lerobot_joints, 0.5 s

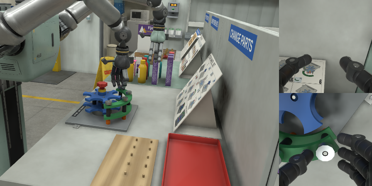R joints 128 -9 -117 94 -54 35 68, 450 111 118, 0 0 -100, -60 80 0, 35, tips 0 -27 145, 23 25 146, 0 26 147, -23 25 147. L joints 136 32 -139 83 -75 40 39, 588 327 214, 0 -1 -100, 0 100 -1, 41, tips 0 30 145, 23 -102 129, 0 -28 146, -23 -100 131. Torso joints 673. Base. Camera 704 -1021 495, -13 93 -34, 98 16 6
{"right_j1.pos": 127.9, "right_j2.pos": -9.4, "right_j3.pos": -117.0, "right_j4.pos": 93.6, "right_j5.pos": -53.9, "right_j6.pos": 35.2, "right_j7.pos": 68.4, "right_grip.pos": 28, "right_thumb_x.pos": 0.0, "right_thumb_y.pos": -26.9, "right_thumb_z.pos": 144.7, "right_index_x.pos": 23.0, "right_index_y.pos": 25.3, "right_index_z.pos": 146.3, "right_middle_x.pos": 0.0, "right_middle_y.pos": 25.9, "right_middle_z.pos": 147.0, "right_ring_x.pos": -23.0, "right_ring_y.pos": 25.4, "right_ring_z.pos": 146.7, "left_j1.pos": 136.4, "left_j2.pos": 32.5, "left_j3.pos": -139.0, "left_j4.pos": 82.7, "left_j5.pos": -75.4, "left_j6.pos": 40.2, "left_j7.pos": 38.9, "left_grip.pos": 32, "left_thumb_x.pos": 0.0, "left_thumb_y.pos": 30.2, "left_thumb_z.pos": 144.9, "left_index_x.pos": 23.0, "left_index_y.pos": -102.1, "left_index_z.pos": 129.4, "left_middle_x.pos": 0.0, "left_middle_y.pos": -28.1, "left_middle_z.pos": 146.4, "left_ring_x.pos": -23.0, "left_ring_y.pos": -100.5, "left_ring_z.pos": 131.1, "t1.pos": 672.6, "forward.pos": 0.0, "left.pos": 0.0, "turn_left.pos": 0.0}

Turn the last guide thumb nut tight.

{"right_j1.pos": 134.0, "right_j2.pos": -12.2, "right_j3.pos": -123.7, "right_j4.pos": 95.7, "right_j5.pos": -41.2, "right_j6.pos": 38.4, "right_j7.pos": 9.7, "right_grip.pos": 28, "right_thumb_x.pos": 0.0, "right_thumb_y.pos": -27.1, "right_thumb_z.pos": 144.7, "right_index_x.pos": 23.0, "right_index_y.pos": 24.9, "right_index_z.pos": 146.5, "right_middle_x.pos": 0.0, "right_middle_y.pos": 26.5, "right_middle_z.pos": 146.2, "right_ring_x.pos": -23.0, "right_ring_y.pos": 25.2, "right_ring_z.pos": 146.8, "left_j1.pos": 136.3, "left_j2.pos": 32.4, "left_j3.pos": -139.0, "left_j4.pos": 82.6, "left_j5.pos": -75.3, "left_j6.pos": 40.1, "left_j7.pos": 39.0, "left_grip.pos": 33, "left_thumb_x.pos": 0.0, "left_thumb_y.pos": 30.4, "left_thumb_z.pos": 145.2, "left_index_x.pos": 23.0, "left_index_y.pos": -101.5, "left_index_z.pos": 129.7, "left_middle_x.pos": 0.0, "left_middle_y.pos": -28.4, "left_middle_z.pos": 146.3, "left_ring_x.pos": -23.0, "left_ring_y.pos": -103.6, "left_ring_z.pos": 128.0, "t1.pos": 673.7, "forward.pos": 0.2, "left.pos": 0.0, "turn_left.pos": 0.0}
